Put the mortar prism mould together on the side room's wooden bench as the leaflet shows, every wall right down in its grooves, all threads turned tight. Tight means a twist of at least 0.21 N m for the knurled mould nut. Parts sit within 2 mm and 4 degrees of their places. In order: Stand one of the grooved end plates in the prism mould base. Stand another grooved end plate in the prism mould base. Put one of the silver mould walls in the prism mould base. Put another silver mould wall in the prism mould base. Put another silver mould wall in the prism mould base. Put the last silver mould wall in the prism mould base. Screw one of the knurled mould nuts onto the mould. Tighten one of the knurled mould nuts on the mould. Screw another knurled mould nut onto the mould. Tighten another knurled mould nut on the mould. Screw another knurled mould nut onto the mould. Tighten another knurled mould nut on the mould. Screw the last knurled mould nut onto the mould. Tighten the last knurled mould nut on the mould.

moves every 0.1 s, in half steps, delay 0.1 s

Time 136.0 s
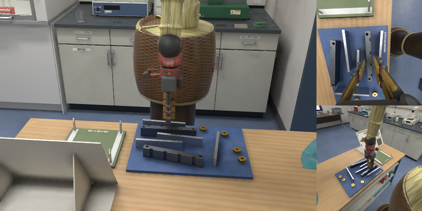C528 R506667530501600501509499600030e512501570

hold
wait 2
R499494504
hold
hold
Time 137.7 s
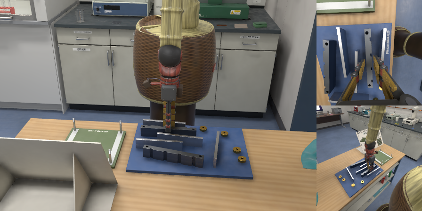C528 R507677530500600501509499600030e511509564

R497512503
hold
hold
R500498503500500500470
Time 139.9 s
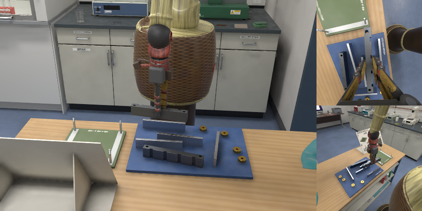C528 R493658528501600501532499595020e504495575

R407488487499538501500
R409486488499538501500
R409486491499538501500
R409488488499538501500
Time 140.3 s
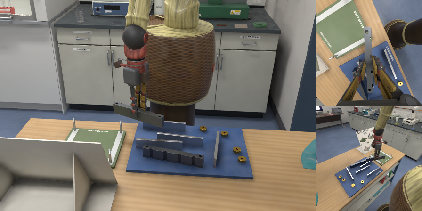C528 R471658525501600500560499580020e493498575

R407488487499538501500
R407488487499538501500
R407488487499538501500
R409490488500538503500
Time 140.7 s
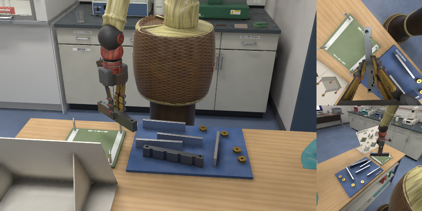C528 R452658522501600501580499560020e483502575

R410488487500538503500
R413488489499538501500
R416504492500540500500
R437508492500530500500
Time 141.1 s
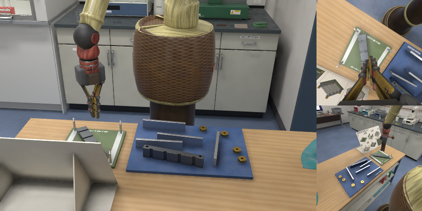C528 R435657520501600500592499538000e473507575

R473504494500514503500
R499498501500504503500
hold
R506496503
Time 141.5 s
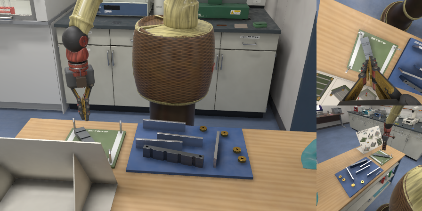C528 R431658519500600501595499532000e471509575

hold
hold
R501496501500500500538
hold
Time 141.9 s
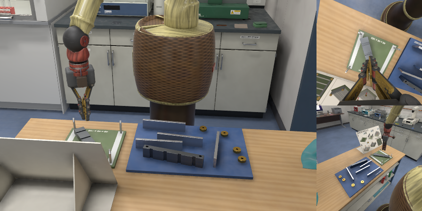C528 R431658519501600501595499532000e471509575

hold
hold
hold
hold
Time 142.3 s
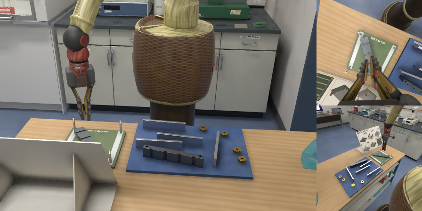C528 R431658519500600501595499532014e471509575

hold
hold
hold
hold
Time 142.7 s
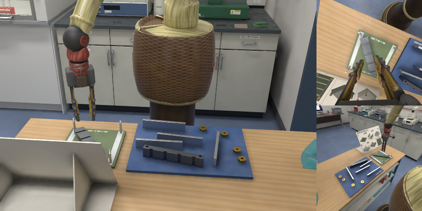C528 R431658519501600501595499532038e471509575

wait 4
R504498501
hold
R504496501
hold
hold
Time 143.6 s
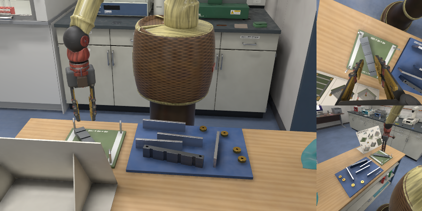C528 R432658519501600501595499532038e471509575

R505508497500490500518
R507524493500482500500
R508546485500478500500
R509560481499478501500
